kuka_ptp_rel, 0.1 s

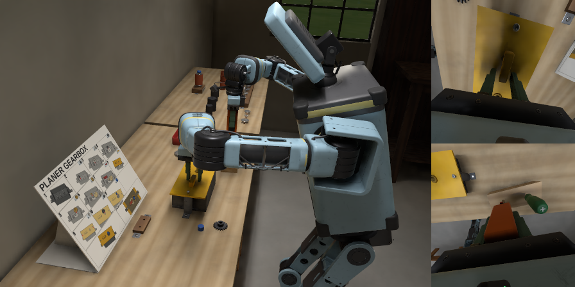R joints 113 59 -84 127 -81 97 -119, 374 -252 210, 0 0 -100, 12 -99 0, 42. L joints 109 15 -101 91 91 -80 165, 471 24 94, 1 1 -100, 100 -1 1, 30. Torso joints 473. Base. Camera 231 1200 815, 13 -89 -44, -99 -16 4

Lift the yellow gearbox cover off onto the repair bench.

R: PTP_REL {A1 -1.21, A2 0.05, A3 -0.54, A4 0.30, A5 -1.44, A6 -0.90, A7 0.09}
R: GRIP(31.9)
L: PTP_REL {A1 -0.02, A2 0.07, A3 0.00, A4 0.02, A5 0.00, A6 0.01, A7 -0.05}
L: GRIP(0.4)
